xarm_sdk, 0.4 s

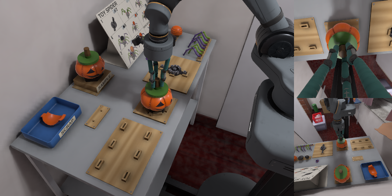R 504 -50 143, 0 0 -100, 60 -80 0, 24. Base. Camera 257 576 757, 29 -63 -72, -91 -42 0
arm.set_servo_cartesian([504.0, -50.4, 142.7, 180.0, 0.1, 36.5])
arm.set_gripper_position(161)
base.move(0.0, 0.0, 0.0)

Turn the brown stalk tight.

arm.set_servo_cartesian([503.7, -50.5, 142.8, 180.0, 0.1, 19.4])
arm.set_gripper_position(261)
base.move(0.1, 0.0, 0.0)
